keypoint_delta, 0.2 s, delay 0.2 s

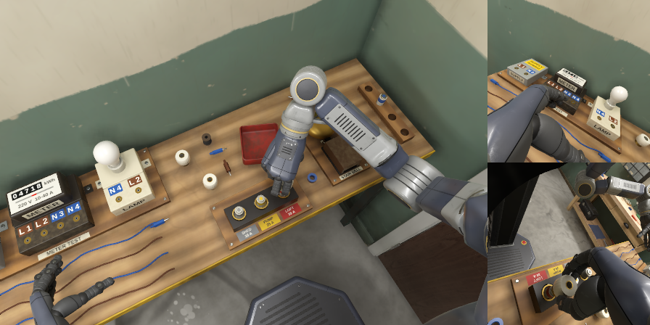R 80 731 302, 0 100 0, -40 0 -92, 30, tips 15 25 124, 24 69 125, 6 70 125, -10 43 56, -22 42 51. L -335 683 90, 28 57 77, 94 0 -34, 96, tips 15 12 123, 21 -106 124, 4 -106 125, -13 -107 122, -28 -104 102. Base. Camera 854, -2 90 43, 100 2 0

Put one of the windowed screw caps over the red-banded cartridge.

R500500501486501486516501509t502521494i499489497m500490497r500500500l501500500 L500500500 B500500500
